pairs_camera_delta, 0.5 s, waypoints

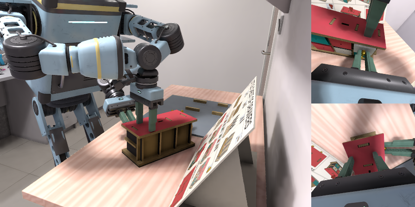R -31 62 753, -3 94 33, -60 -28 75, 57. L -79 79 826, 49 75 -45, -80 18 -57, 12. Base. Camera 426, 3 -94 -33

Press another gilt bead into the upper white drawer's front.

R: position x=+0 y=+3 z=+1 rotation rx=+0.1 ry=-0.1 rz=+0.3 grip=-1 | L: position x=+5 y=+2 z=-6 grip=+15 | base forward=+0 left=+0 turn_left=+0.0
